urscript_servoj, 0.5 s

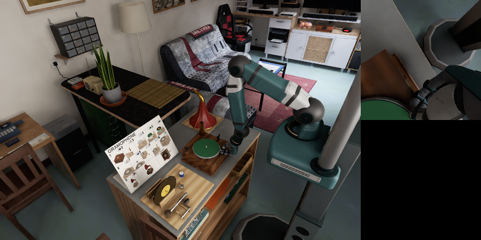R joints -5 59 135 -32 171, 428 24 128, 81 17 -57, -54 -17 -82, 0, tips 16 39 124, 24 54 125, 7 52 126. Torso joints 925. Base. Camera -7 891 1107, 52 -60 -60, -79 -61 -7
servoj([-0.0922, 1.0238, 2.3584, -0.5648, 2.9869])
rq_move(255)
set_thumb([0.016, 0.039, 0.124])
set_index([0.024, 0.054, 0.125])
set_middle([0.007, 0.052, 0.126])
set_torso([0.925])
set_base([0.000, 0.000, 0.0000])

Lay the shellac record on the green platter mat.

servoj([-0.0873, 1.0110, 2.3955, -0.5809, 2.9806])
rq_move(216)
set_thumb([0.016, 0.032, 0.124])
set_index([0.024, 0.062, 0.126])
set_middle([0.006, 0.061, 0.125])
set_base([0.000, 0.000, 0.0004])
